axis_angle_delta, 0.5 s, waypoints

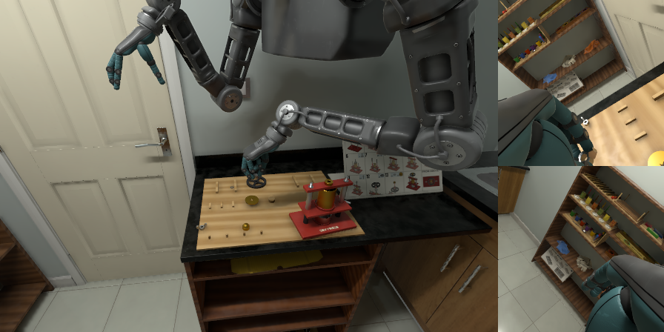R 412 -206 1342, 0 0 -100, 100 0 0, 96, tips 15 -12 123, 21 106 124, 4 106 125, -13 107 122. L 133 -43 1053, 0 0 -100, -97 26 0, 8, tips 14 -34 124, 24 -57 125, 6 -58 125, -10 -43 56. Base. Camera 416 528 1465, -35 -78 -51, -91 42 -2

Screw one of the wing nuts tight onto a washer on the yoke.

right position: 0.0 0.0 0.0; rotation: 0.50 -0.86 0.10 0.1
left position: 0.0 0.0 0.0; rotation: -0.04 0.01 -1.00 0.2; gripper: 0.0; thumb: 0.2 -1.0 -0.3; index: -0.1 0.6 -0.2; middle: 0.0 0.5 -0.2; ring: 0.0 0.0 0.0
base: -12.7 4.4 7.5
